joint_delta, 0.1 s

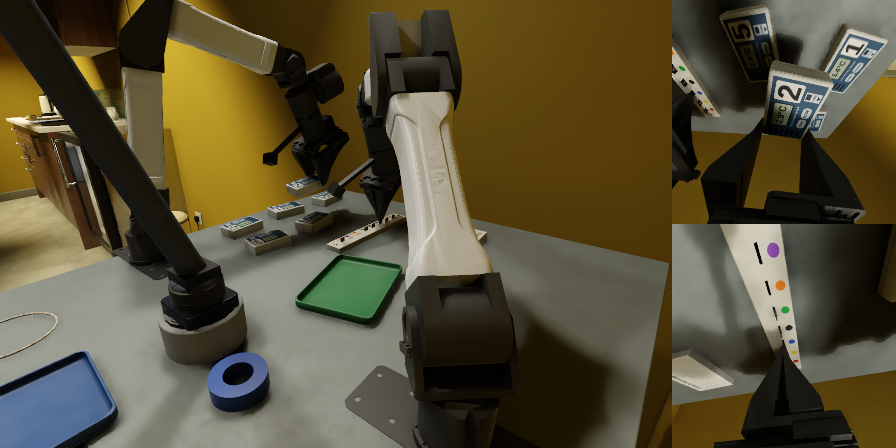R joints 41 45 61 60 102 44, 431 17 832, 31 0 -95, 7 100 2, 0. L joints 20 9 101 45 96 6, 414 184 896, 42 -4 -91, 20 98 5, 50. Camera -170 -369 1094, 71 60 -36, 64 -77 -4

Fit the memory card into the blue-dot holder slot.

R499500500497501500500 L500500500500500500490
